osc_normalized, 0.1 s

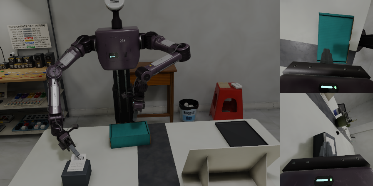R 664 -232 93, 68 62 -38, 50 -2 87, 0. L 449 80 167, 1 -21 -98, -100 -5 0, 0. Base. Camera 1695 75 846, -92 3 -38, 5 100 -4

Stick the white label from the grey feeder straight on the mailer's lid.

[-0.016, -0.001, 0.026, 0.000, 0.000, 0.000, 1.00, 0.000, 0.000, 0.000, 0.000, 0.000, 0.000, 1.00, 0.000, 0.000, 0.000]
